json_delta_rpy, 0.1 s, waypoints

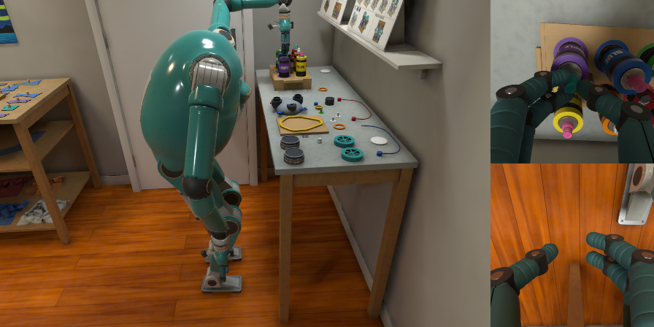R 41 -310 314, -1 -1 -100, -1 100 -1, 30, tips 0 -24 145, 12 23 147, -12 23 147. L 387 488 1014, 1 0 -100, 0 100 0, 4, tips 0 13 145, 12 -10 146, -12 -6 146. Base. Camera 140 -1322 1435, 1 86 -51, 100 -4 -4

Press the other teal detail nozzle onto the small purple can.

{"right": {"position": {"x": 0.5, "y": -0.5, "z": -0.5}, "rotation": {"roll": 0.1, "pitch": 0.3, "yaw": 0.1}, "grip": 0.22, "thumb": {"thumb_x": 0.0, "thumb_y": 0.3, "thumb_z": 0.2}, "index": {"index_x": 0.0, "index_y": 0.0, "index_z": 0.5}, "middle": {"middle_x": 0.0, "middle_y": 0.0, "middle_z": 0.5}}, "left": {"position": {"x": -0.1, "y": -2.0, "z": -4.0}, "rotation": {"roll": -1.8, "pitch": 0.0, "yaw": 0.0}, "grip": 0.00, "thumb": {"thumb_x": 0.0, "thumb_y": -3.6, "thumb_z": -1.0}, "index": {"index_x": 0.0, "index_y": 4.6, "index_z": -1.9}, "middle": {"middle_x": 0.0, "middle_y": 0.8, "middle_z": 0.2}}, "base": {"forward": -0.7, "left": -0.2, "turn_left": 0.0}}
